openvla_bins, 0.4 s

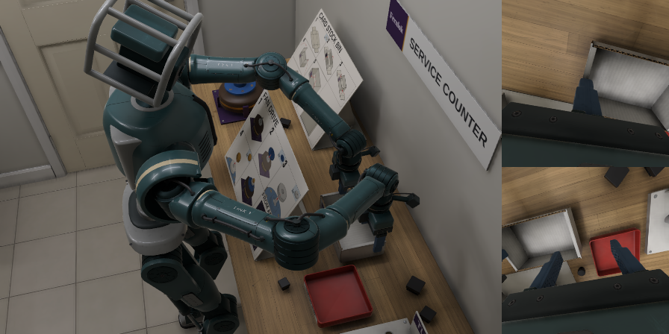R 306 169 1364, 5 68 73, 20 71 -67, 80. L 268 66 1567, 3 61 79, 21 77 -60, 0. Base. Camera 2153, -5 -67 -74

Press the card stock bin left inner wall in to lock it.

128 128 128 128 128 128 185 129 137 137 128 128 128 0 128 128 128
